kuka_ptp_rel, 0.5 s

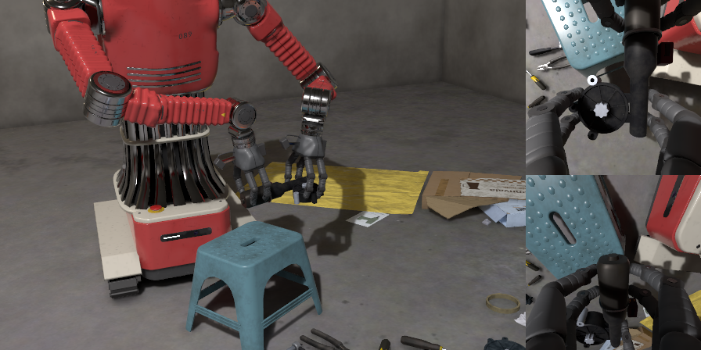R joints 93 -6 -106 90 64 -70 -88, 390 173 311, -8 15 -99, -98 -18 6, 38, tips 18 -26 146, 18 27 146, -18 27 146, -18 -26 146. L joints 11 42 -3 127 47 -90 36, 401 307 315, 4 -19 -98, -99 -17 0, 87, tips 19 54 147, 18 -49 147, -18 -50 146, -18 49 146. Torso joints 35. Camera 1903 -240 899, -91 26 -32, 29 96 -4

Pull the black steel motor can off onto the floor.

R: PTP_REL {A1 0.65, A2 4.68, A3 -0.24, A4 4.09, A5 -0.51, A6 0.46, A7 -0.45}
R: GRIP(23.0)
L: GRIP(72.4)
